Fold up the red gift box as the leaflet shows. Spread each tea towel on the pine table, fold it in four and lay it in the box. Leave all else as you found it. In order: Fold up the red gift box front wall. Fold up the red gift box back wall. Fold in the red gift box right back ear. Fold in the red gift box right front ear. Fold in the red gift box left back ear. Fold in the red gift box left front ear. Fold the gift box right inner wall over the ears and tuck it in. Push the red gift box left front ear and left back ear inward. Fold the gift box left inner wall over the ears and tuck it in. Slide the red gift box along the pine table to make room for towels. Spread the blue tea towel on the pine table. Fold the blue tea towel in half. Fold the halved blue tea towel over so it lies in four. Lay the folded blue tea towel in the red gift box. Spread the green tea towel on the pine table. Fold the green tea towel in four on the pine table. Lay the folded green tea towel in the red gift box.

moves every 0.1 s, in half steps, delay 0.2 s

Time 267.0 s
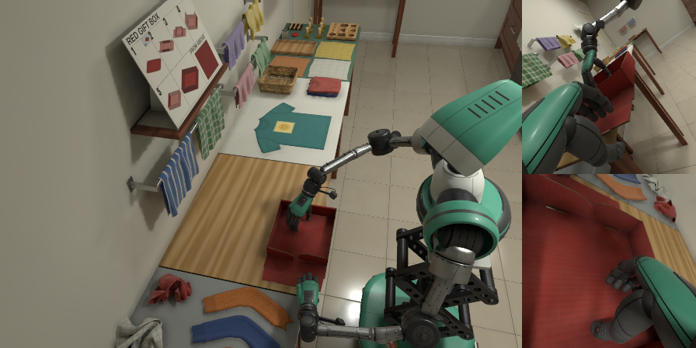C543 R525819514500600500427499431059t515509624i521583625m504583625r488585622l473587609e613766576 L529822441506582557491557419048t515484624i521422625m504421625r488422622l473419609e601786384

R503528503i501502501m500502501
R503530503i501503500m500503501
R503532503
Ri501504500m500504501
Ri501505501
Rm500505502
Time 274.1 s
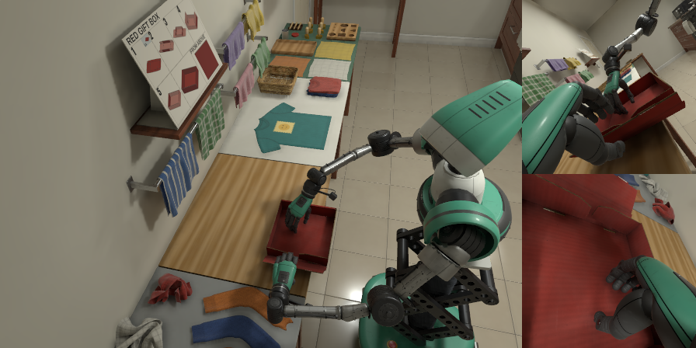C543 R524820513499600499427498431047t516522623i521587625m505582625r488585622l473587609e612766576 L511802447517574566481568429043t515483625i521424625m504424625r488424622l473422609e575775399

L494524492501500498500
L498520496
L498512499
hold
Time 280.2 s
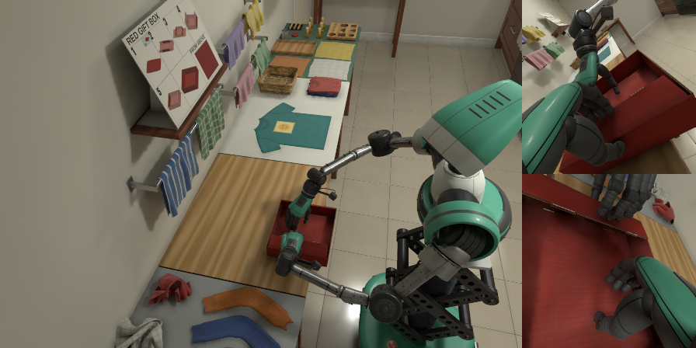C543 R524820513499600499427498431047t516522623i521587625m505582625r488585622l473587609e612766576 L519808477510593537476538411043t515483624i521424625m504424625r488424622l473422609e578780402

L497514503489500501500t500499500
L497514503490500502500
L497512503493500502500
L497510503494500500500
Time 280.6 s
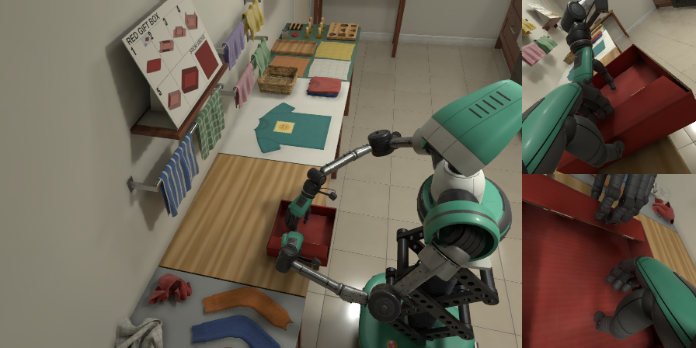C543 R524820513499600499427498431047t516522623i521587625m505582625r488585622l473587609e612766576 L519810477508595531475532408043t515482624i521424625m504424625r488424622l473422609e578779402

hold
L497508503m501499500
Lt501499501
Lm501500500
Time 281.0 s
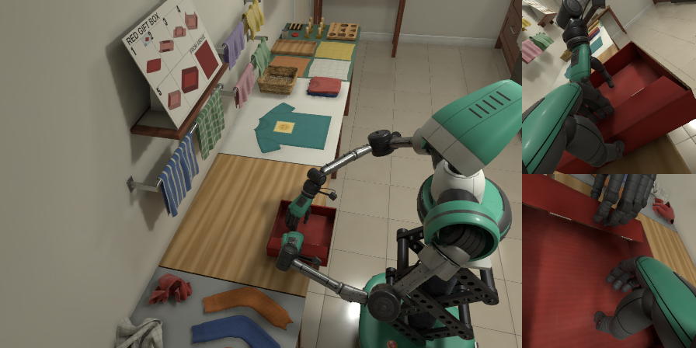C543 R524820513499600499427498431047t516522623i521586625m505581625r488585622l473587609e612766576 L519811477507595529475530408044t515482624i521424625m504423625r488424622l473422609e578779402

hold
Lm500501501
hold
L499508502496500499500
L499510502492500501500m500501500
L497512503490500502500
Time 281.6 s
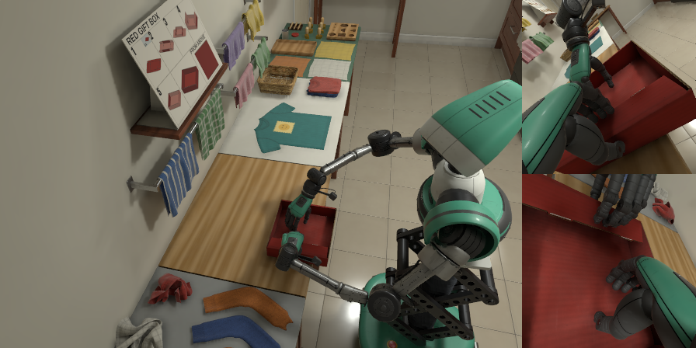C543 R524820513499600499427498431047t516522623i521586625m505581625r488585622l473587609e612766576 L519811477507596529475530408044t515483625i521424625m504423626r488424622l473422609e578779402

L499514504487500502500m500501500
L499514504485500503500t500499499m499501500
L499514504485500503500m499501500
L497516503485500503500
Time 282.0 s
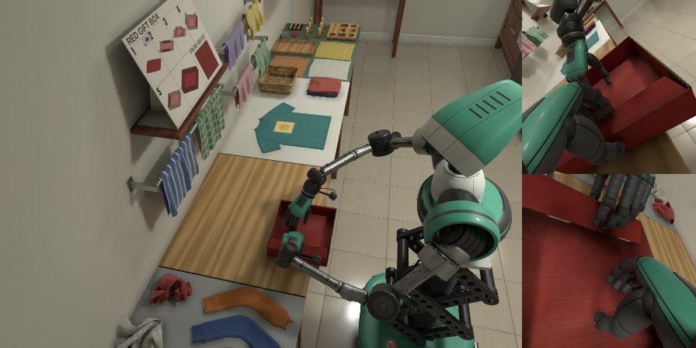C543 R524820513499600499427498431047t516522623i521587625m505582625r488585622l473587609e612766576 L519812477505597522475522406043t515482625i521424625m504424625r488424622l473422609e577778403

L496518502485500503500
L497518500483500504500
L497518500483500504500
L495518496483500501500
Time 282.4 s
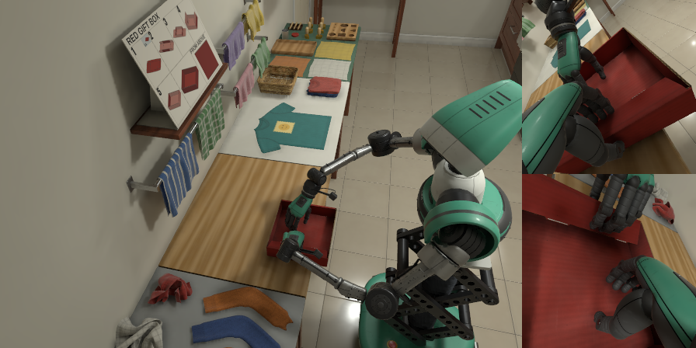C543 R524820513499600499427498431047t516522623i521587625m505582625r488585622l473587609e612766576 L519814477503599512474513404043t515482624i521424625m504424625r488424622l473422609e576777403

L495520493483500501500
L495520490485500503500t500500501
L495520490487500502500m501501501
L493516489489500501500
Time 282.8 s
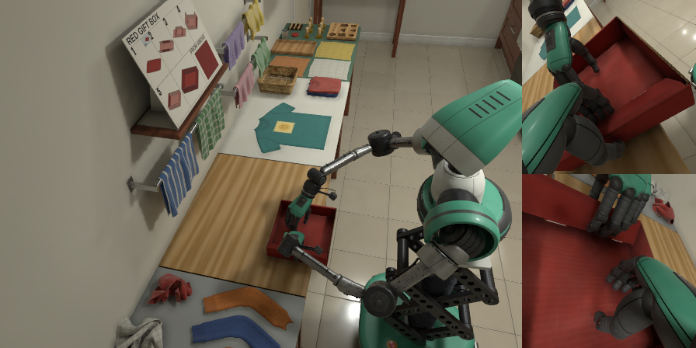C543 R524820513499600499427498431047t516522623i521587625m505582625r488585622l473587609e612766576 L519816476500600502474502403043t515482624i521424625m503424625r488424622l473422609e575776404

L493514489492500501500
L496512492494500500500
L497510495i500501501
hold
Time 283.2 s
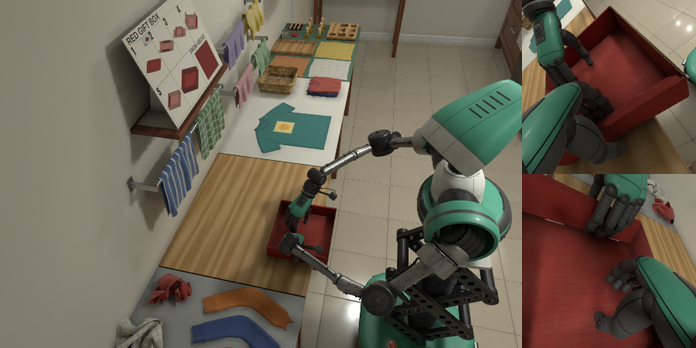C543 R524820513499600499427498431047t516522623i521587625m505582625r488585622l473587609e612766576 L518818475499600496474496404043t515482625i521424625m504424626r488424622l473422609e574776404

hold
hold
Lt500496500i500502500r500503500l500503500
Lt500494499m500501499r500506500l500505500
Lt500494499i500502499l500505500
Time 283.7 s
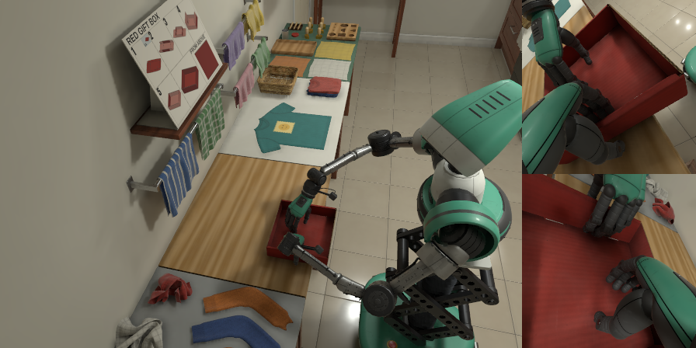C543 R524820513499600499427498431047t516522623i521587625m505582625r488585622l473587609e612766576 L518818474499600496474496404043t515482625i521424626m504424626r488424622l473422609e574776404

Lt500495500r500501499l500505500
Lr500500499l500505500
Lt500497500i500501500l500505500
Lt500496500i500500501m500500501l500505500
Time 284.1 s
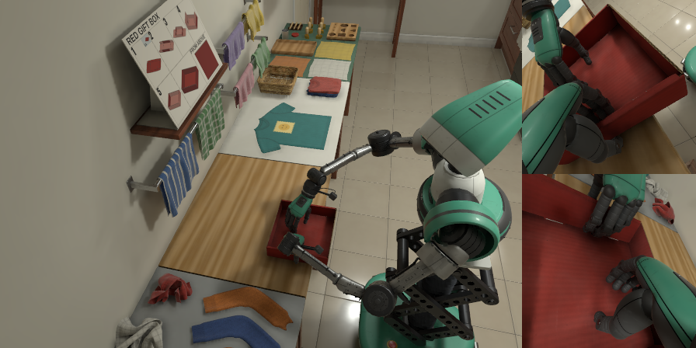C543 R524820513499600499427498431047t516522623i521587625m505582625r488585622l473587609e612766576 L518818475499600496474496404036t515475624i521424625m504424625r488426622l473428609e574776404

Lt500495500i500500501l500505500
Li500501500r500500501l500505500
Lt500496500i500501500r500500501l500502500
Lt500496500r500501500l500499500
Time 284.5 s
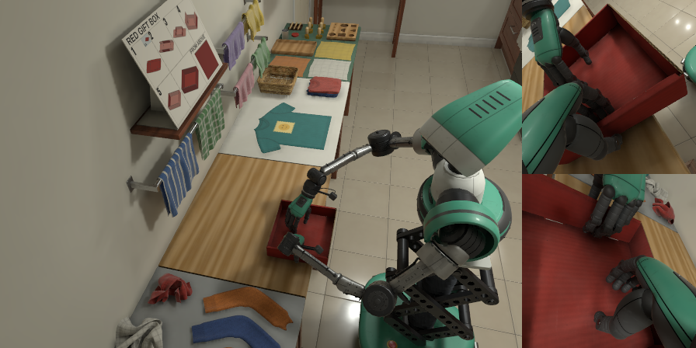C543 R524820513499600499427498431047t516522623i521587625m505582625r488585622l473587609e612766576 L518818474499600496474496404032t515471625i521423626m504423626r488426621l472434609e574776404

Lt499500500i500502500l500496500
Lt500494498i500506499m500503499r500502499l500494500
Lt500493498i500507499m500505499l500496500
hold
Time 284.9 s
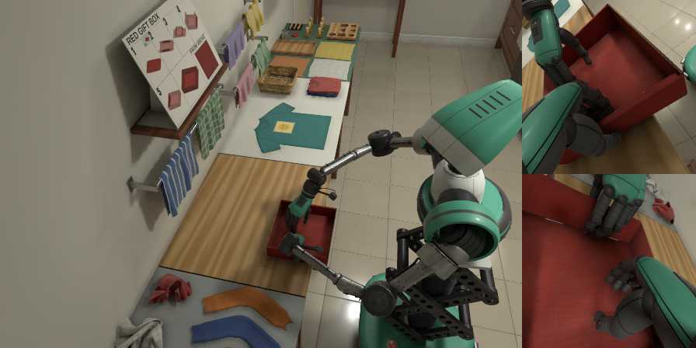C543 R524820513499600499427498431047t516522623i521587625m505582625r488585622l473587609e612766576 L518818474499600496474496404030t515469625i521424626m504423626r487426622l472431609e574776404

Lt501493498
Lt501493498i500506499
Lt501492498r500502500
Lt501491498i500507499m500504499
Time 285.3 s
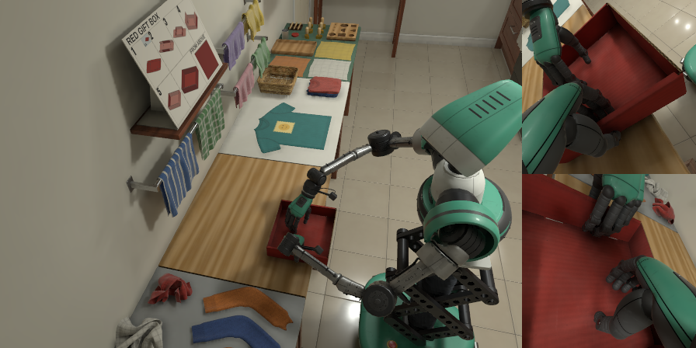C543 R524820513499600499427498431047t516522623i521587625m505582625r488585622l473587609e612766576 L518819474499600495474495404026t515466624i521426626m504425625r488427621l472429609e574776404

Lt501490497
Lt501489497i499508499m500505499r500502500l500501500
Lt501488496i499508498r500503500
L497500503t501487496i500509498m500505499
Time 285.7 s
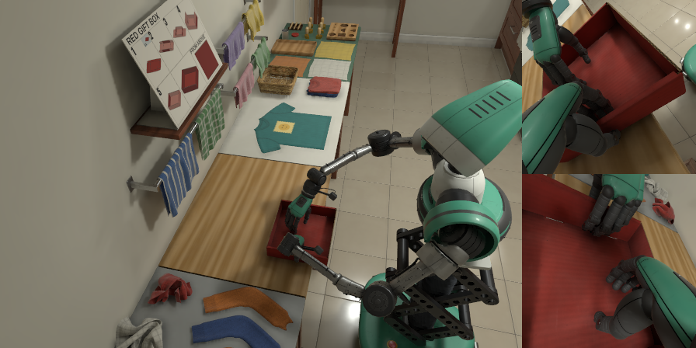C543 R524820513499600499427498431047t516522623i521587625m505582625r488585622l473587609e612766576 L518819474499600495474495404023t515465624i521428625m504427625r487428622l472430609e574776404

Lt502486495i500509498r500503499l500501500
Lt502485494i500509498r500504499
Lt502483494i500510498m500505499l500501500
hold
L499498502501500498500t502481493i499511498m500506498
hold
Lt503479491i499512497
L497498503t503478491m500506498l500501500
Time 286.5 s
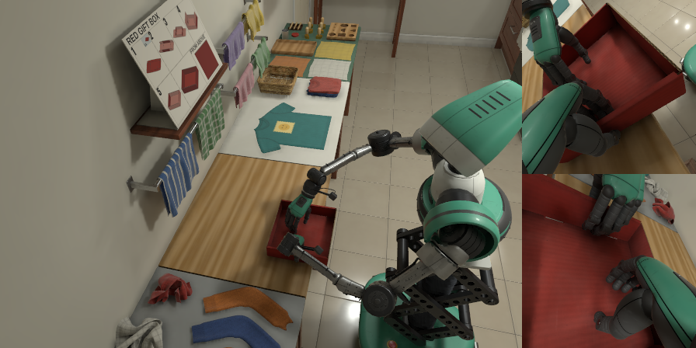C543 R524820513499600499427498431047t516522623i521586625m505581625r488585622l473587609e612766576 L518819474499600496474496404021t515465624i521429625m504428625r487429621l473431609e574776404

Lt503477491i500513497r501504499
Lt503476490
Lt503475489i500513496m501506498
Lt503474488i500514496
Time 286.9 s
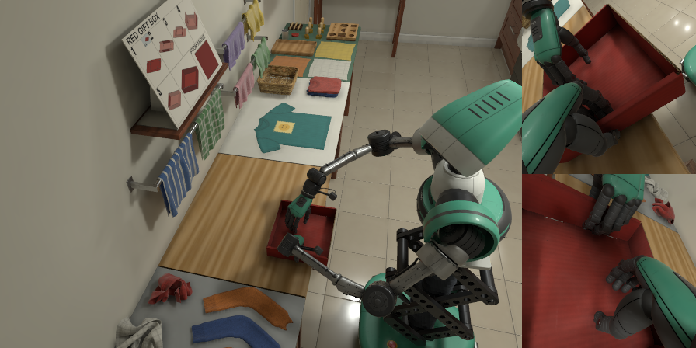C543 R524820513499600499427498431047t516522623i521586625m505581625r488585622l473587609e612766576 L518819474499600496474496404020t515464624i521429625m504429625r488430621l473432609e574776404

Lt504473488m500507498
Lt504472487i499514496
Lt504471486i499515496
Lt504470486r500504499
Lt504469485i500516496m501507498
hold
Lt504467483i499517495m501508498
hold
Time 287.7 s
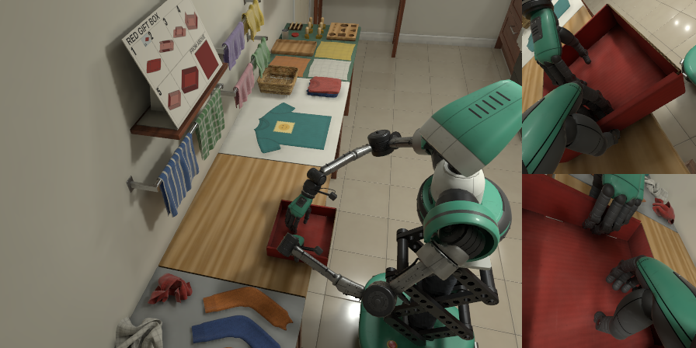C543 R524820513499600499427498431047t516522623i521586625m505581625r488585622l473587609e612766576 L518819474499600496474496404019t515464624i521430625m505429625r488430621l473432609e574776404

Lt505466482i499519494
Lt505465481m500509497r500505499
hold
Lt505463480i500520494
Lt506463479i500521493m500510497
Lt506462478r500505499
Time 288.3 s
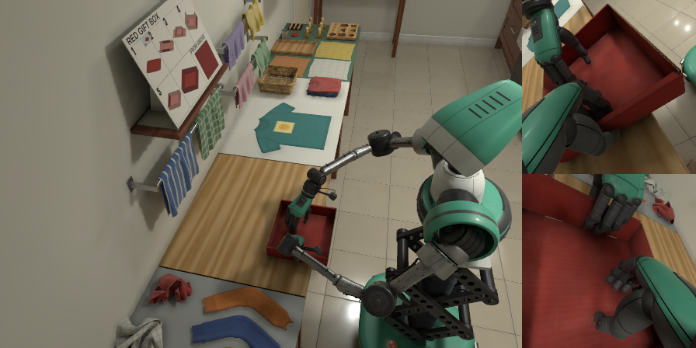C543 R524820513499600499427498431047t516522623i521586625m505581625r488585622l473587609e612766576 L518819474499600496474496404019t515463623i521430625m504429625r487431621l473432609e574776404

hold
hold
hold
hold
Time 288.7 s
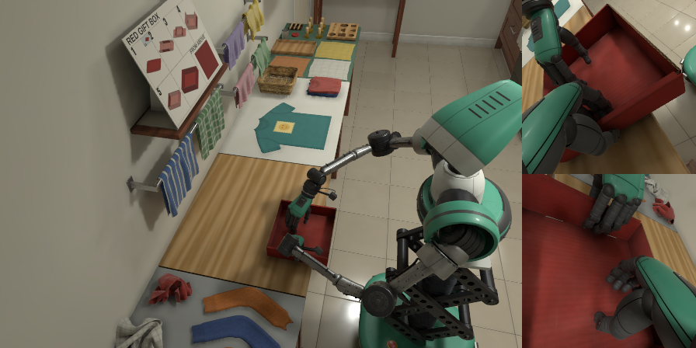C543 R524820513499600499427498431047t516522623i521586625m505581625r488585622l473587609e612766576 L518819474499600496474496404018t516463623i522431625m504430625r487431621l473432609e574776404

hold
Lr501505499
hold
hold
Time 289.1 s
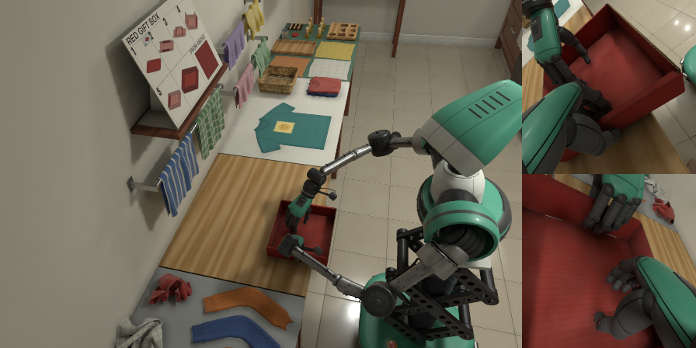C543 R524820513499600499427498431047t516521623i521586625m505581625r488585622l473587609e612766576 L518819473499600496474496404016t516462623i522432625m504431624r487432621l473432609e574776404

hold
hold
hold
L498496506
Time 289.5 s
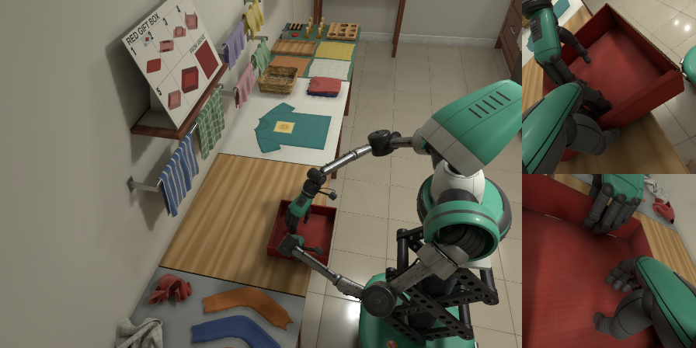C543 R524820513499600499427498431048t516520623i521585625m504581625r488585622l473587609e612766576 L518819474499600496474496404014t516461623i522432624m504432624r488433621l473432609e574776404

Lt505465480m500507498r500505499
hold
L498496506
Lr500505499
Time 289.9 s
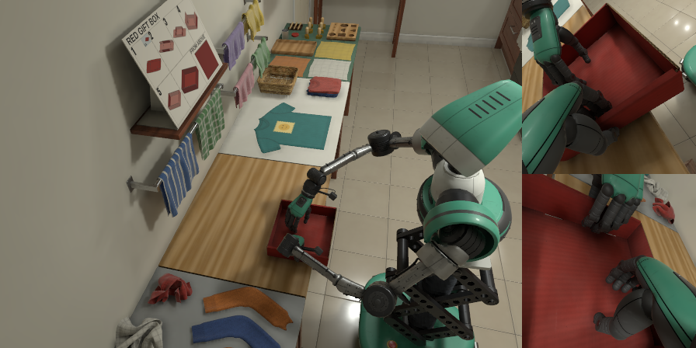C543 R524820513499600499427498431048t516520623i521585625m504581625r488585622l473587609e612766576 L518819473499600496474496404013t516461623i522433624m504432624r488433621l473432609e574776403

hold
Lr500505499
hold
Lr500505499
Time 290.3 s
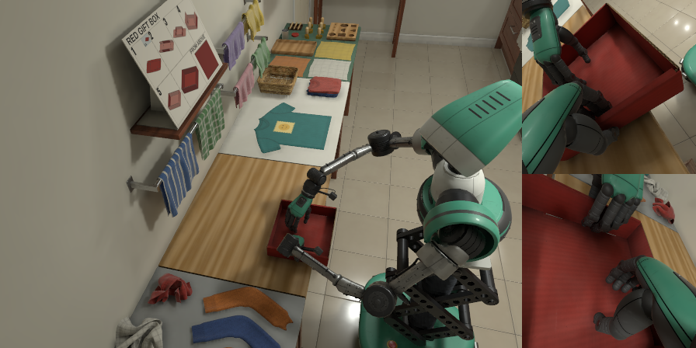C543 R524820513499600499427498431048t516520623i521585625m504581625r488585622l473587609e612766576 L518819473499600496474496404012t516460623i522434624m504433624r488434621l473432609e574776403

hold
hold
hold
hold
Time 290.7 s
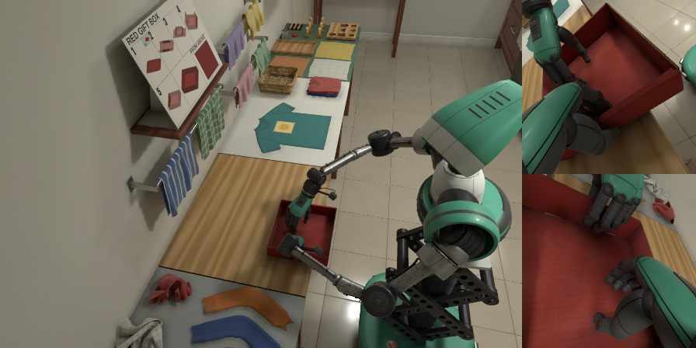C543 R524820513499600499427498431048t516520623i521585625m504581625r488585622l473587609e612766576 L518819473499600496474496404011t516460623i522434624m504433624r487434621l473432609e574776403

Lr500504499
hold
hold
L498496506503500500500
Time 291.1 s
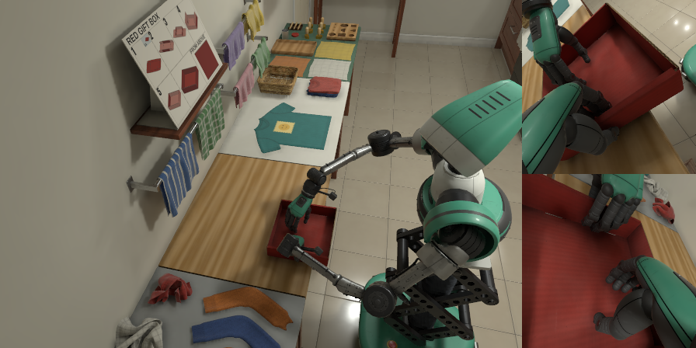C543 R524820513499600499427498431048t516520623i521585625m504581625r488585622l473587609e612766576 L518819473499600496474496404011t516460623i522434624m504434624r487434621l473432609e574776403

Lr501504499
L496496505
L497496503t504467481
L496494502t504465480i498519493m500508498r500506498l500503500
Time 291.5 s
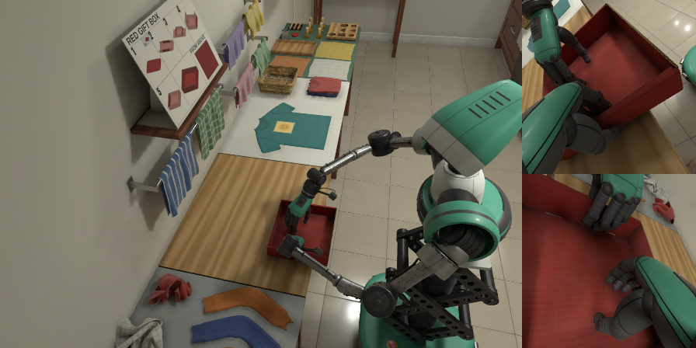C543 R524820513499600499427498431048t516520623i521585625m504581625r488585622l473587609e612766576 L518819473499600497473496404010t516459622i522434624m504434624r488434621l473432609e575776403

L496494502i498520493
L496494502i499520493
L496494502503498500500i500519493m500508497r500504499l500503499
R509536508 L496494499
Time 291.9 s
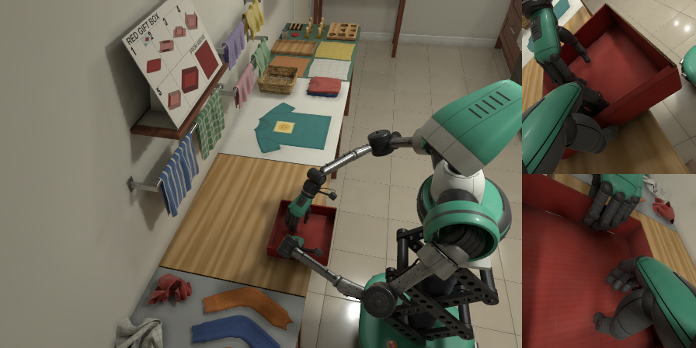C543 R524820513499600499427499431049t516519624i521585625m504581625r488585622l473587609e612766576 L518819472499600497473496404004t516455621i520437624m504436624r488436620l473434609e575776403

L496494499t504469482
L494494498m501509497
L494494495
hold
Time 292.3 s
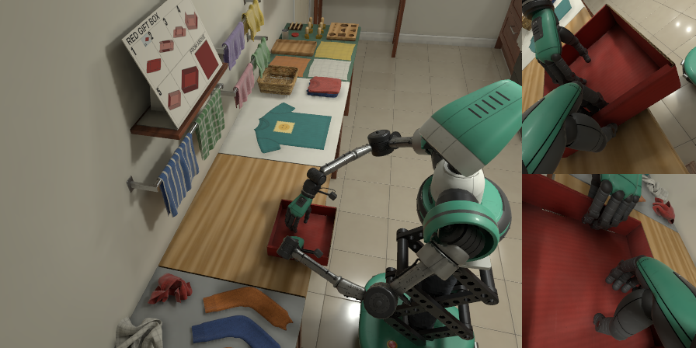C543 R524820513499600499427499431049t516519624i521585625m504581625r488585622l473587609e612766576 L518819472499600498474498404004t516455622i520436624m504436624r487436621l472436609e575776402

Li500521492m500511496r501506498
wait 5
Lm501512495
hold
hold
hold
L495496496t503470483
L495498496497498500500
L494502498494498500500
L496504499493500502500
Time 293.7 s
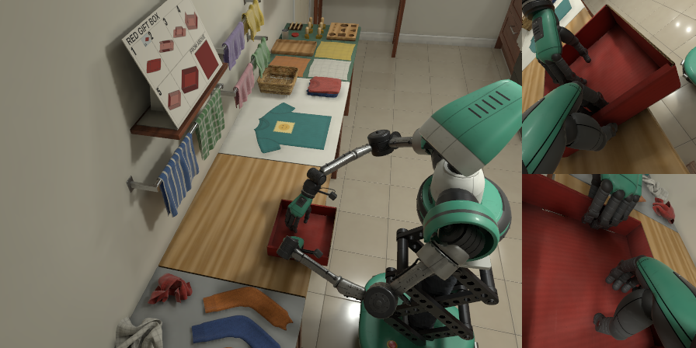C543 R524820513499600499427499431049t516520624i521585625m504582625r488585622l473587609e612766576 L518819472499600498474498404003t516454622i521436624m505436625r488435621l473435609e575776402

L496508499493500502500
L496510499493498502500
L496512499492498501500
L496514499490498502500
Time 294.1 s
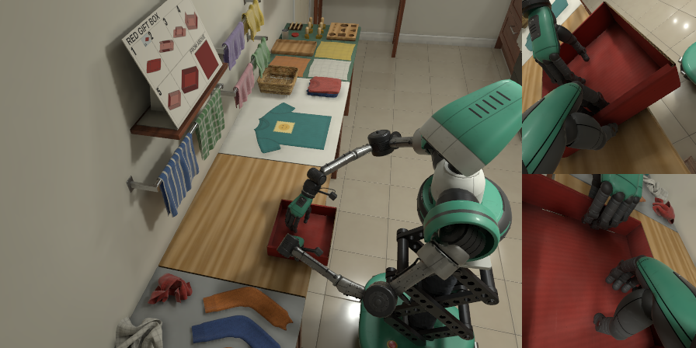C543 R524820513499600499427499431049t516520624i521585625m504582625r488585622l473587609e612766576 L518819472498600494473494404003t516455623i521436624m505436624r488436621l473436609e574776403

L496516499490498502500
L496518499490498502500
L496520499490500499500
L496522499490500499500
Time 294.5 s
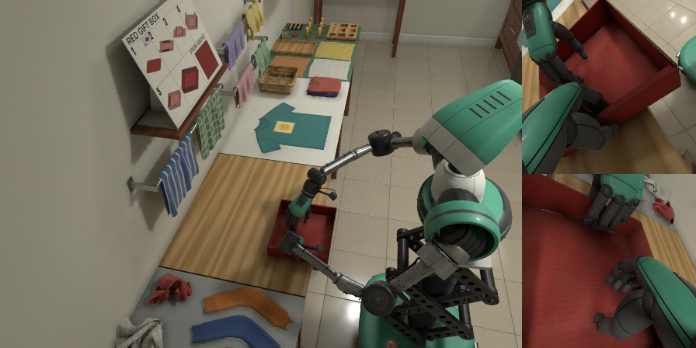C543 R524819513499600499427498432049t515520624i521585625m504582625r488585622l473587609e612766576 L518819472496599489474489404003t516455623i521437624m505436624r488436621l473436608e574775404

L496522499492498501500
L496522499492498501500
L497524497492498501500
hold
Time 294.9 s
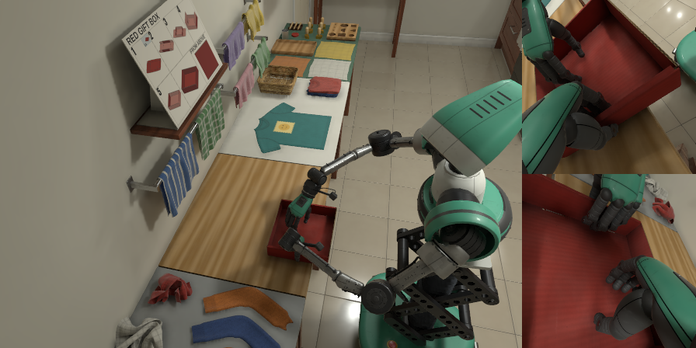C543 R524819513499600499427498432049t515520623i521586625m504582625r488585622l473587609e612766576 L518819473495599485474485405003t516455623i521437624m505437624r488437620l473437608e573775405

Li499519493m500511495
L495524496494500498500t505464477m500509497r500503500
hold
hold
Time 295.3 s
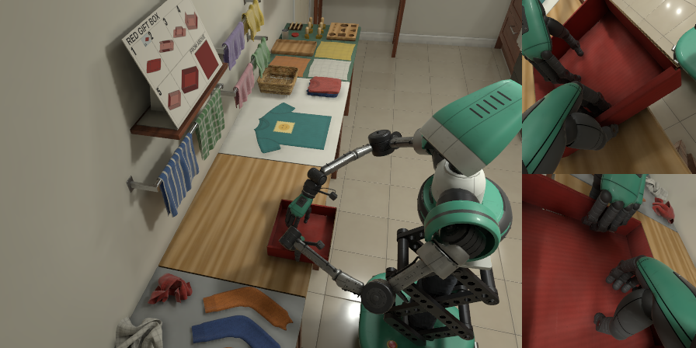C543 R524819513499600499427498432049t515520623i521586625m504582625r488585622l473587609e612766576 L518819473494598484474483405003t516456623i521438624m505437623r488437620l473437608e573774405

L497524497
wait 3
L495524496
L495526496
L497526495
L497528495
L495528493
L495528493496498499500
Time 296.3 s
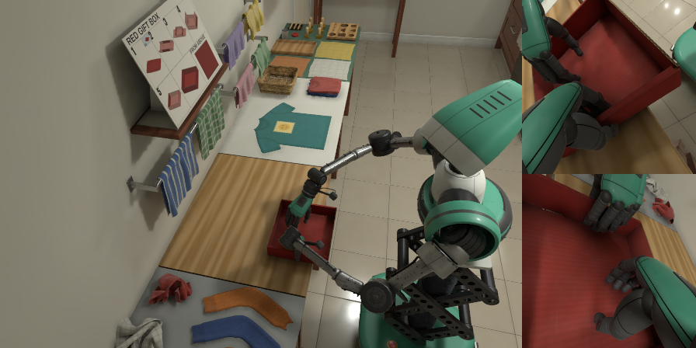C543 R524819513499600499427498432049t515520623i521586625m504582625r488585622l473587609e612766576 L518819473494598483474482405003t517455623i521437624m505437624r488437621l473437608e573774405

hold
L495530493
R508538506
hold
hold
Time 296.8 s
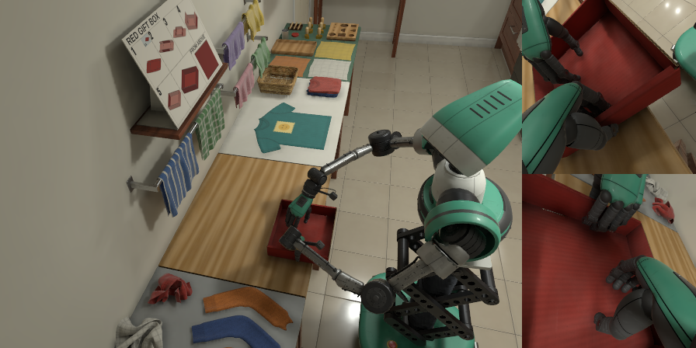C543 R524820513498600499427498432049t515521623i521586625m504583625r488585622l473587609e612766576 L518819473494598483474482405003t517455623i521437624m505437624r488437621l473437608e573774405

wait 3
L495530493494498498500
L495530493493498499500
L498530493490498499500
L496530492490498499500
L496530492487498500500
L496530492487498500500
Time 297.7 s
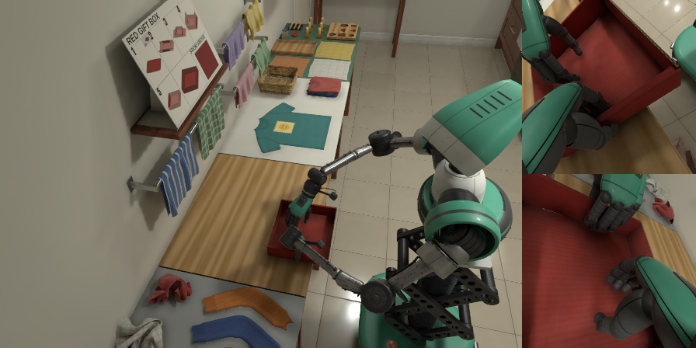C543 R524820513499600499427498432049t515521623i521586625m504583625r488585622l473587609e612766576 L518819473493598481474480405003t516455623i521437624m505437624r488437621l473437608e572774405

L496530492487498500500
L496532492487498500500
L498532490487498500500
hold
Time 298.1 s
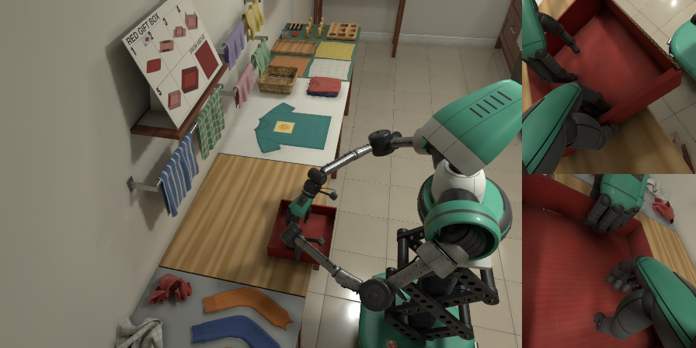C543 R524820513499600499427498432049t515521623i521586625m504583625r488585622l473587609e612766576 L518819473492597476475475407004t516456623i521437624m505437624r488437621l473437608e572774406

L498532490490498499500
L498532490490500499500
hold
hold
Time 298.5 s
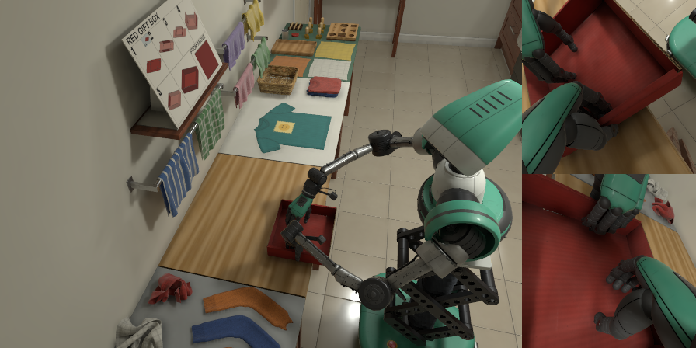C543 R524820513499600499427498432049t515521623i521586625m504583625r488585622l473587609e612766576 L518819473491596473475472407004t516456623i521437624m505437624r488437621l473437608e571773407

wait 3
R505524507
R505512507
R503492505501498496500
R500474503m500499500
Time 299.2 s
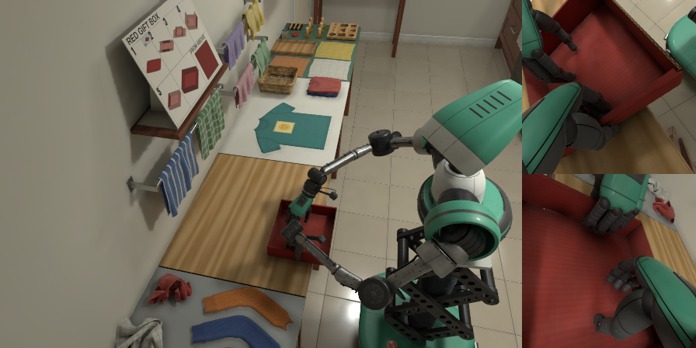C543 R525819514499600500427499431057t515514624i521587625m504585625r488585622l473587609e612766576 L518819473491596473475471408004t516456623i521438624m505437623r488437621l473437608e571773407

R491458498500496500500t500498500i499500500
R485456493499492502500i500501500
R475458487497490500500
R461460481496490502500
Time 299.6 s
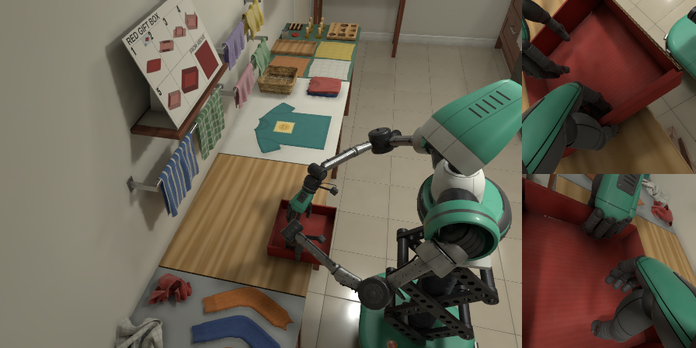C543 R524812514499600499429499429059t515510625i521584625m504584625r488585622l473587609e612764577 L518819473491596473475471408004t516456623i521438624m505437623r488437621l473437608e571773407

R452468473496488502500
R448476469497488503500
R450488469497490503500
R453498469497490503500
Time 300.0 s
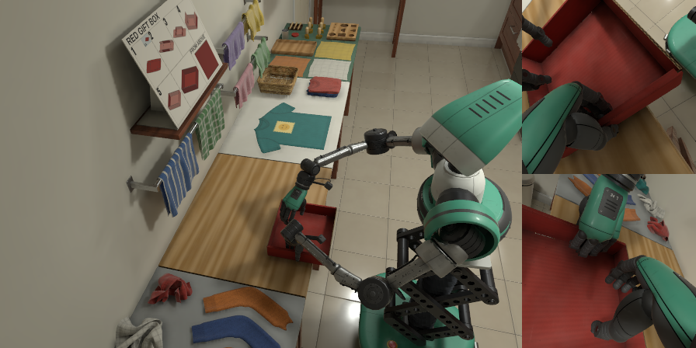C543 R516804508498600497436496424060t515510625i521585625m504584625r488585622l473587609e604761570 L518819473491596473475471408004t516456623i521438624m505437623r488437621l473437608e571773407

R456506465495490503500
R457506464495490503500
R462508465497492503500
R465510468497492503500
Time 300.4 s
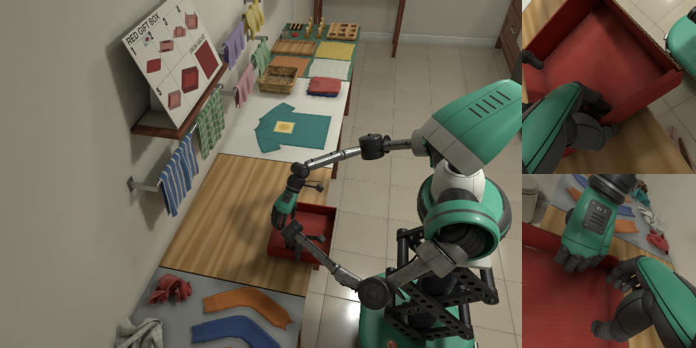C543 R508804501496600493442492419060t515510625i521585625m504584625r488585622l473587609e597760560 L518819473491596473474471408004t516456623i521438624m505437623r488437621l473437608e571773407

R471512473
R477510481499496502500
R486506488499498502500
hold
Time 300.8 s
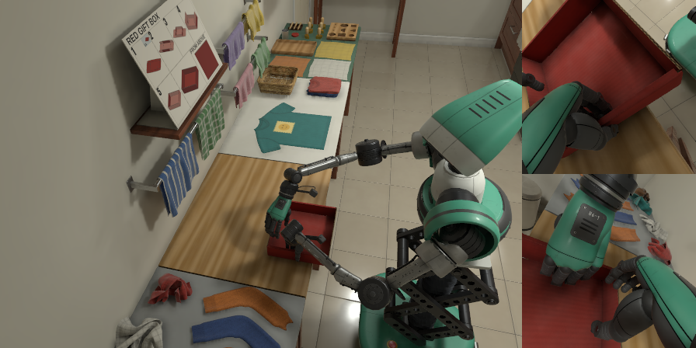C543 R502805495495600492445490417060t515510625i521585625m504584625r488585622l473587609e593759551 L518819473491596473474471408004t516456623i521438624m505437623r488437621l473437608e571773407

hold
hold
hold
R494506500
R493508499
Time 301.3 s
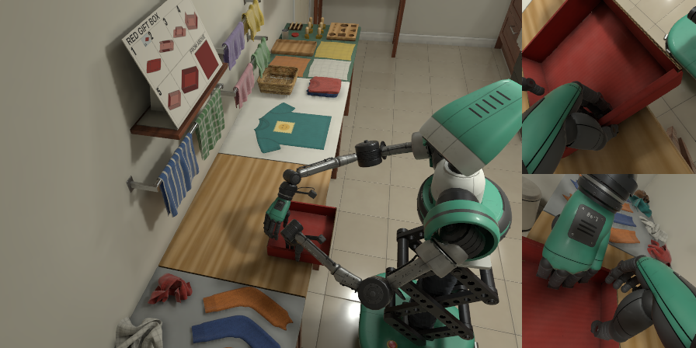C543 R502805495495599491446490417060t515510625i521585625m504584625r488585622l473587609e593759550 L518819473491596473474471408004t516456623i521438624m505437623r488437621l473437608e571773407

R493508499
hold
hold
hold
